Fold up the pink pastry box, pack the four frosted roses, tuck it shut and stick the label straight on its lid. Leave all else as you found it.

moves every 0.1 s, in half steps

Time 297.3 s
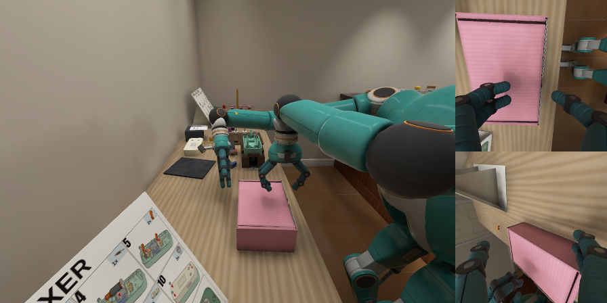C523 R501586394508570429502571571126t500425646i512573647m488574647e568555454 L545586378500600500600500492060t500539637i512461639m488462639e561528306

R506446531511540493500t500512500i500488500m500488500 L503466408510448499500
R509434537513548493500t500510499i500489499m500489499e522496571 L506460387512438499500
R509438537511548493500t500508499i500490499m500490499 L507462389514440498500
R506442546511548493500t500507500i500489500m500489500 L506464395512442499500
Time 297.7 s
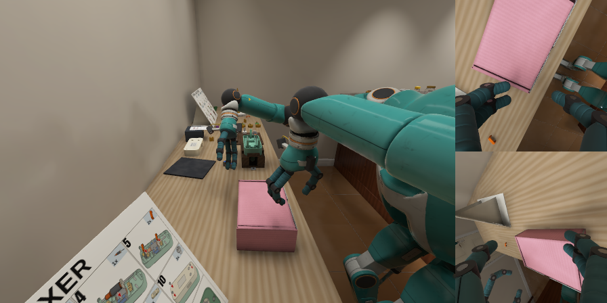C523 R502572403487576437531564571103t500439646i512558646m488558647e572554468 L545578355498599510593499536060t500539637i512461639m488462639e570524281

R505448559510548491500t500506500i500488500m500488500 L506464401510444498500e565476407
R504458571510546491500t500506500i500488500m500488500 L505468408510448498500e569476416
R504466581510546491500t500507500i500488500m500488500 L504470412510452498500e570480426
R503476592512546491500t500508499i500488500m500488500 L504472420508456498500
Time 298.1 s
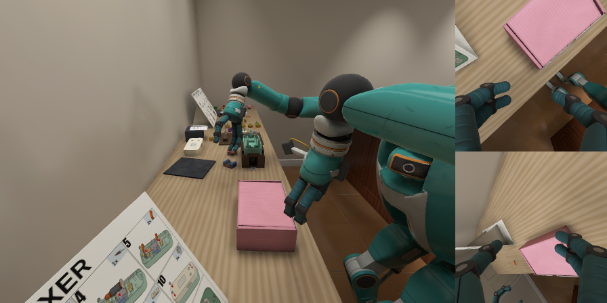C523 R502563420472582450558556560080t500446646i512544647m488544647e577548480 L547571335494599516573493568060t500539637i512461639m488462639e585520262

R502482605512548491500t500509499i500488500m500488500 L504474427508458500500
R502486611510548491500t500509500i500488500m500488500 L504474429508460500500
R502488613511546493500t500509500i500495500m500495500 L504474429508462498500
R502486611511546493500t500509500i500495500m500495500 L505476431508462498500
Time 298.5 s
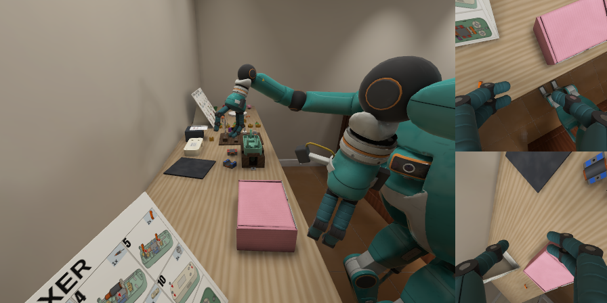C523 R502560444462587469579548539058t500457646i512533647m488533647e584543490 L548565320489597520549488586060t500539637i512461639m488462639e600517252

R500486612513546493500t500511500 L503476431508462498500
R500486614513546493500t500501500i500498500m500498500 L503474431508462500500
R500486614513546493500t500505499i500494499m500494499 L503476431508460500500
R500488614510546491500t500505500i500499500m500499500 L505476431508460498500
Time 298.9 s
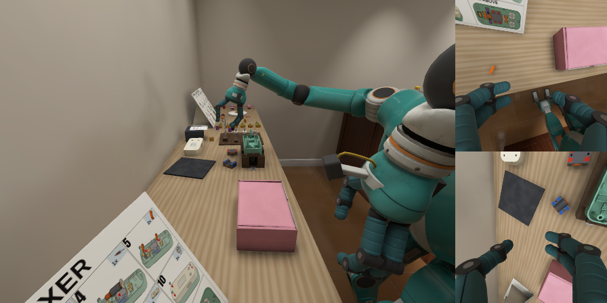C523 R502558470461591491591540513048t500464645i512529646m488529646e589537495 L548560305483596522521482596060t500539637i512461639m488462639e614515245

R500488603511544493500t500505500 L504476435506464499500
R500492564507528496500t500501500i500501500m500501500 L502486460504478499500
R500498523t500502500i500501500m500501500 L500496485
hold
